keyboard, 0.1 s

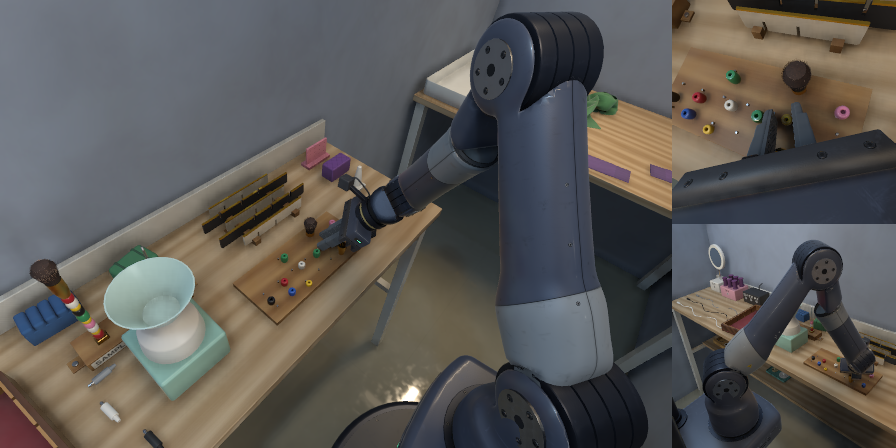R 27 626 528, -65 75 9, 14 -1 99, 21. Base. Camera 659, 6 73 68, 100 -8 0

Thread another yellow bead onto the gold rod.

> x12
